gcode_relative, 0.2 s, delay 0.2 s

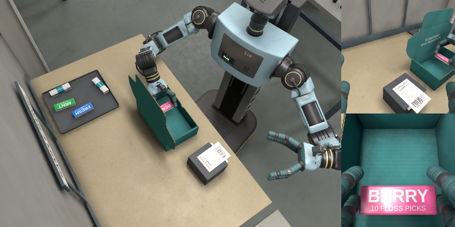R 469 -107 84, 17 62 -77, 96 -27 0, 67, tips 19 -45 132, 19 39 132, -19 51 131, -19 -52 132. L 470 339 315, 54 -81 -24, -82 -57 8, 112, tips 19 66 131, 19 -66 131, -19 -66 131, -19 66 131. Base. Camera 938 280 1133, -39 -29 -87, -66 75 5

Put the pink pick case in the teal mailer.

T1 G91 G1 X0.4 Y0.8 Z-14.2 A0.0 B0.0 C0.0 S66.9
